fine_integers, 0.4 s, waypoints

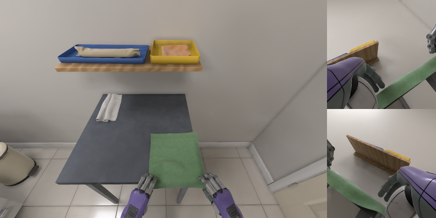R 308 -161 -3, 75 36 -56, 50 24 83, 46, tips 15 17 125, 22 78 125, 4 77 125, -13 77 122. L 309 44 -8, 75 -35 -56, -51 23 -83, 45, tips 15 -17 124, 21 -77 125, 4 -77 125, -12 -77 122. Base. Head 0 45. Camera 167 0 560, 71 0 -70, 0 -100 0
30841,-16059,-307,12830,20295,10851,4560,1471,1677,12460,2152,7759,12519,386,7714,12518,-1252,7739,12185,30873,4420,-839,-12951,20202,-10752,4540,1479,-1694,12408,2090,-7720,12511,398,-7749,12502,-1250,-7747,12202,0,0,0,-8,7802

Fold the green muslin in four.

31812,-15738,111,12905,20361,10801,4558,1485,1651,12461,2149,7772,12519,390,7720,12514,-1249,7756,12187,31807,4129,-384,-12943,20205,-10743,4537,1490,-1669,12408,2086,-7706,12510,402,-7778,12498,-1247,-7765,12204,46,-13,-1,-2,7716
